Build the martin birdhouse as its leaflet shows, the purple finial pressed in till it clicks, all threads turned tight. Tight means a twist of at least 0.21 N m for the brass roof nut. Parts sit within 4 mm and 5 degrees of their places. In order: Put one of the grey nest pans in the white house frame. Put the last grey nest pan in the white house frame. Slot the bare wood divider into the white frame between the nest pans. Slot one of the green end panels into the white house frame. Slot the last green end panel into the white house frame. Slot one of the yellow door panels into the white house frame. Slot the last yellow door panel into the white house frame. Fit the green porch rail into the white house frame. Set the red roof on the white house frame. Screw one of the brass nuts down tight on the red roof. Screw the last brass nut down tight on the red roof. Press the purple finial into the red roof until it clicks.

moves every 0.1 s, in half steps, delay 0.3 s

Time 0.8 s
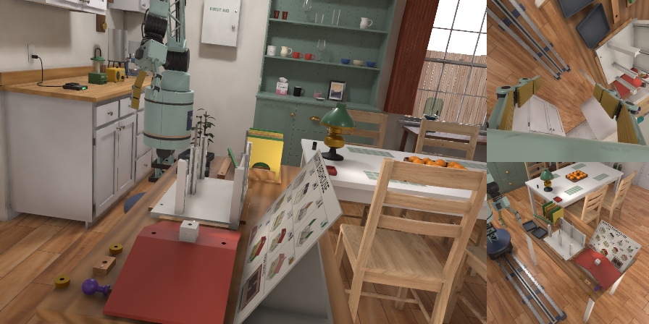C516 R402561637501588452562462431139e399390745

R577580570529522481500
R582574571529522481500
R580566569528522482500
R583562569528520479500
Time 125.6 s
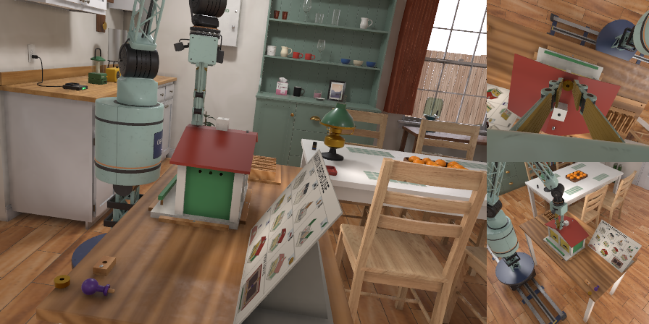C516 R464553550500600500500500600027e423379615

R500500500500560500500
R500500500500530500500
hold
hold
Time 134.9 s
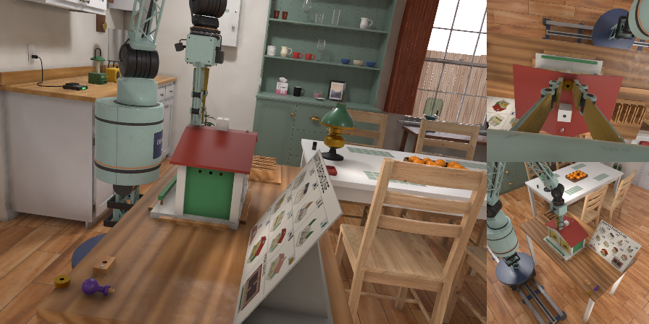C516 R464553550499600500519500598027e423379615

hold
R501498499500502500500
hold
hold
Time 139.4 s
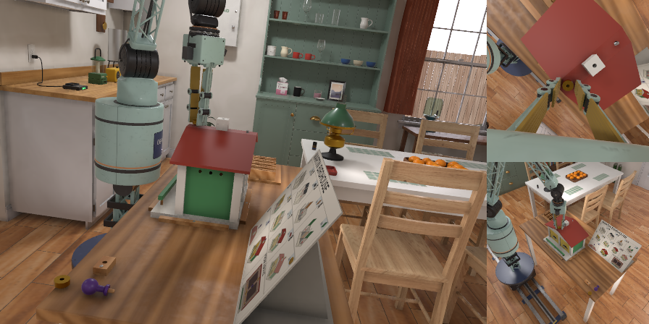C516 R464553550500600500564500424039e423379615

R500500500499418501500
R501500501500422500500
R500500500500448500500
R499500499500478500500
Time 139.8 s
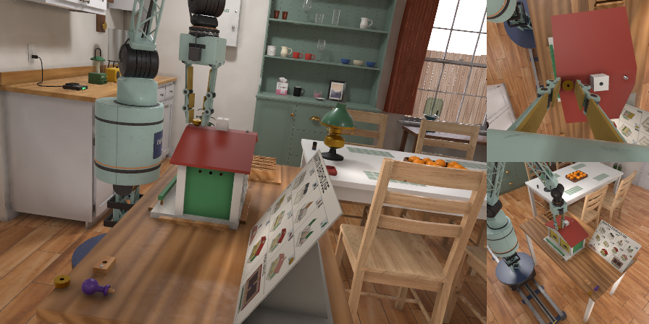C516 R464553550500600500597500474039e423379615

R500500500
R500500500500502500482
hold
hold
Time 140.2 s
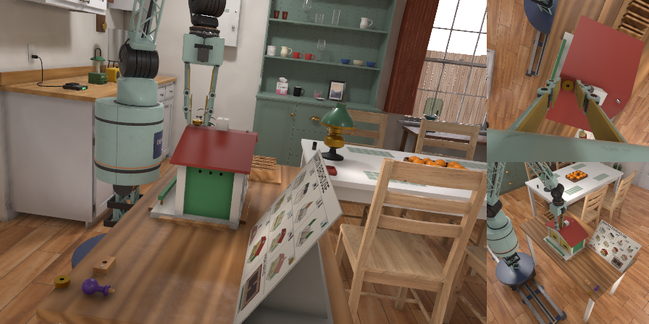C516 R464553550500600500599500513039e423379615

hold
hold
hold
R500500500500504500493
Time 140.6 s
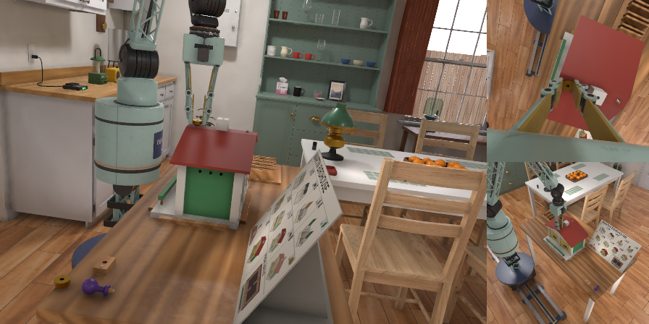C516 R464553550500600500599500512027e423379616

R500500500500530500504
R500500500500562500500
R500500500500580500500
R500500500500582500500
R500500500500582500500
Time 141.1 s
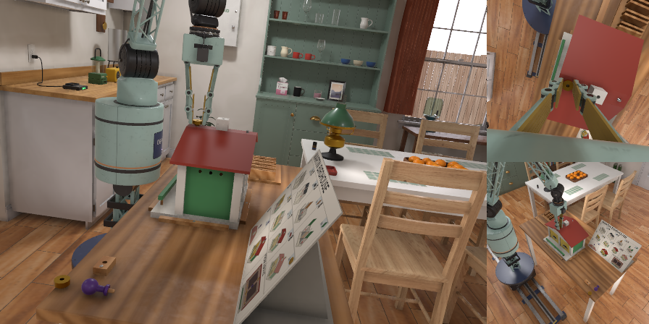C516 R464553550500600499600500504027e423379616

R500500500500584500500
R500500500500584500500
R500500500500584500500
R499500501500582500500
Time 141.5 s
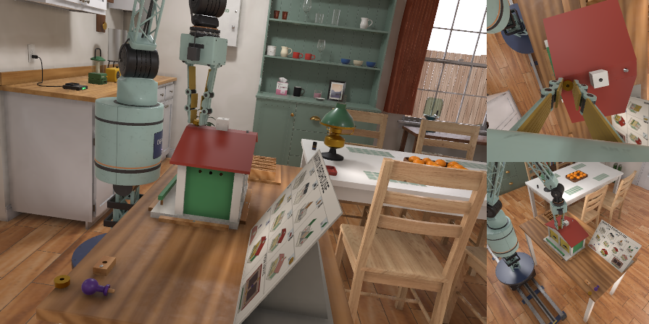C516 R464553550500600500586500448027e423379615

R499500501499582499500
R499500501499584499500
R499500501500584500500
R499500501500584500500
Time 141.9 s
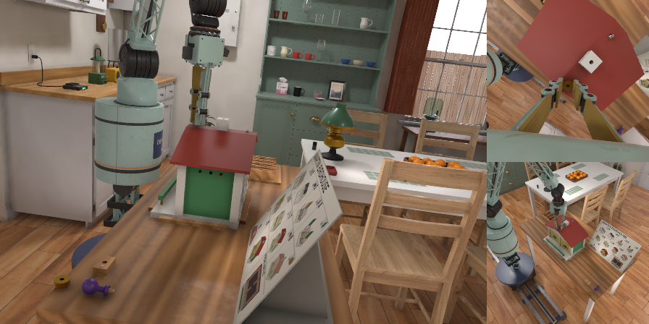C516 R464553550500600500541500409027e423379615

R499500501500582500500
R499500501501582499500
R499500501501584499500
R499500501500584500500
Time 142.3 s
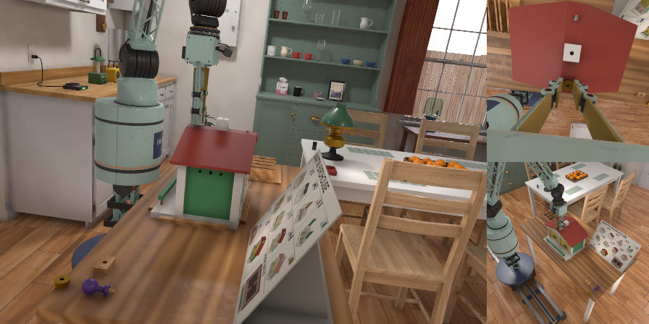C516 R464553550500600499481499402027e423379616

R499500501500584500500
R499500501501584499500
R499500501501584499500
R500500503501582501500
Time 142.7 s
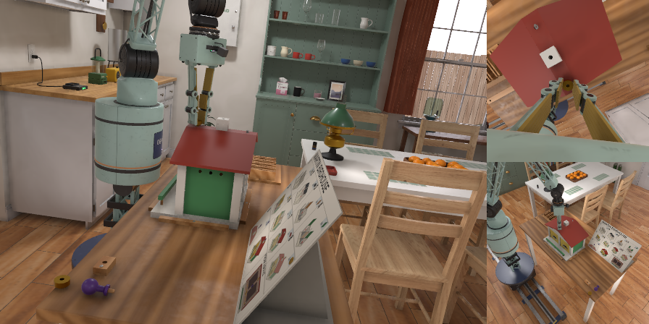C516 R464553550500600499429500430027e423379616

R500500503501582501500
R500500503501584499500
R499500501501584499500
R500500503501584499500
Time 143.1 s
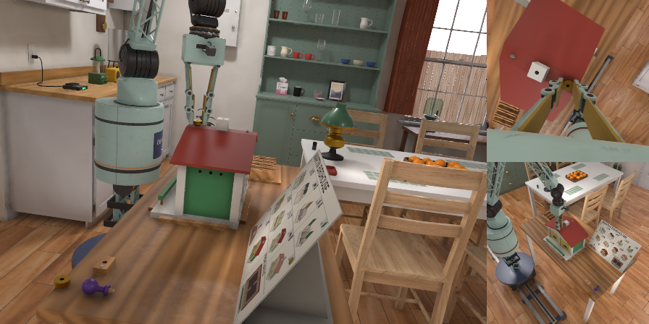C516 R464553550500600499402500482027e423379615

R501500501500582500500
R501498501500584500500
R501498501500584500500
R501498501501584499500
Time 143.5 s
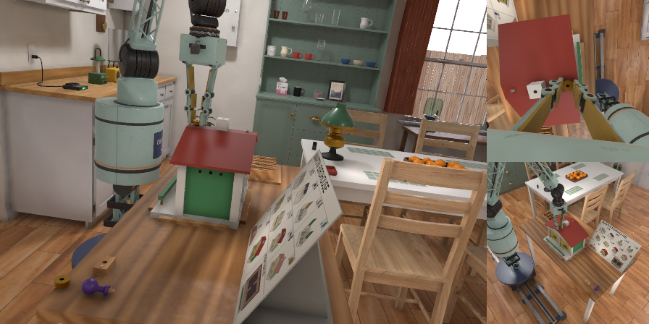C516 R464553550500600500409500542027e423379615

R501498501500582497500
R501498501500582497500
R501498501500582500500
R501498501500584500500
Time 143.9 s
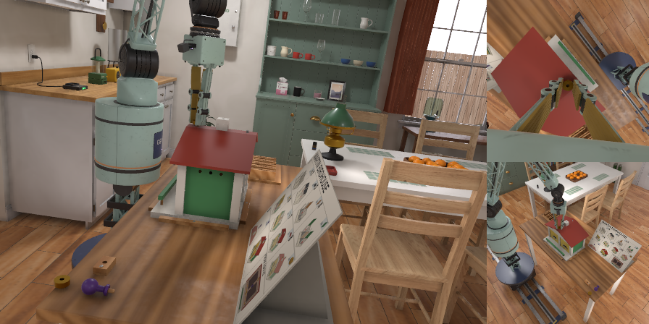C516 R464553550499600500449500586027e423379615

R501498501500584500500
R500498500500584497500
R500498500499584499500
R500498500499564499500
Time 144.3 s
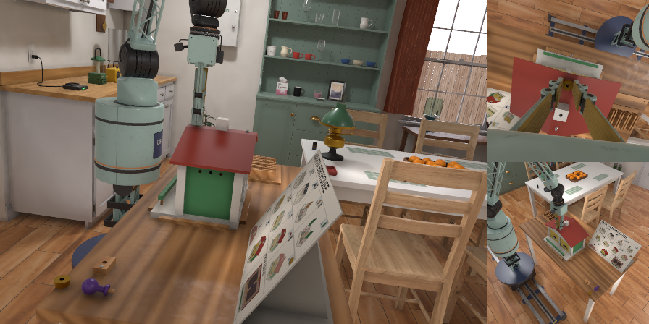C516 R464553550499600500506500600027e423379615

R501498501500532500500
hold
hold
R500498500500500500512
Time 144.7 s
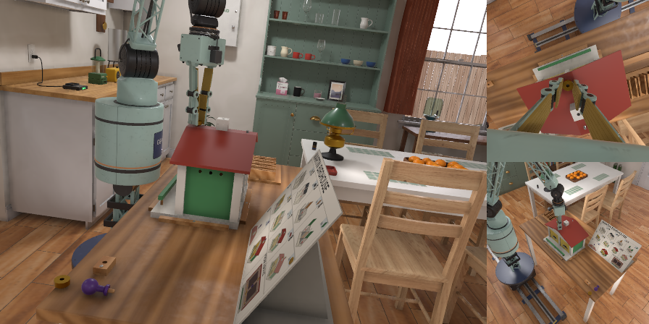C516 R464553550500600500558500581027e423379615

hold
hold
hold
R500500500500494500500
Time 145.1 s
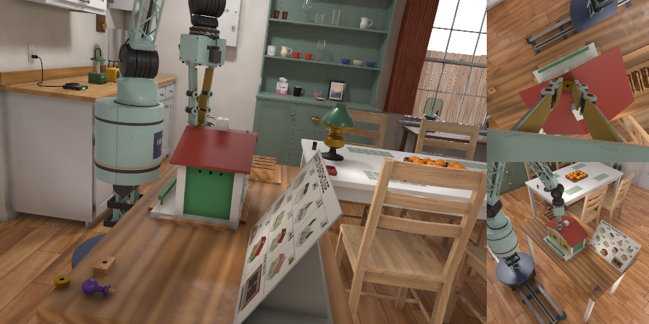C516 R464553550500600500562500579029e423379615

R500500500500466500500
R500500500500436500500
R500502500500420500500
R500500500500416500500
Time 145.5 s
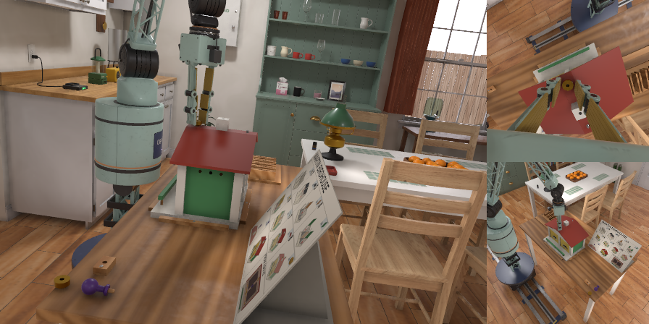C516 R464553550500600499559500581039e423379616

R500500500500416500500
R500500500500416500500
R500500500500418500500
R500500500500418500500
